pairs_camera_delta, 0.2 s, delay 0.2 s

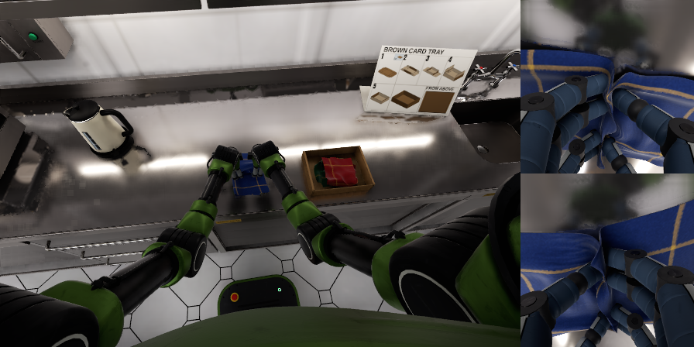R -20 -8 1031, -14 54 83, 10 84 -53, 0, tips 0 -12 145, 12 5 146, -12 6 147. L -94 1 1027, 15 50 85, -16 -83 53, 1, tips 0 12 145, 12 -7 146, -12 -5 147. Base. Camera 917, 0 -48 -88

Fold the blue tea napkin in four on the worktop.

R: position x=+2 y=-1 z=-3 rotation rx=-0.4 ry=+0.3 rz=-0.1 thumb thumb_x=+0 thumb_y=+12 thumb_z=-4 index index_x=+0 index_y=-8 index_z=-4 middle middle_x=+0 middle_y=-11 middle_z=-5 | L: position x=-1 y=-1 z=-4 rotation rx=-0.3 ry=-0.2 rz=+0.0 grip=-1 thumb thumb_x=+0 thumb_y=-10 thumb_z=-4 index index_x=+0 index_y=+7 index_z=-3 middle middle_x=+0 middle_y=+10 middle_z=-4 | base forward=+0 left=+0 turn_left=+0.0
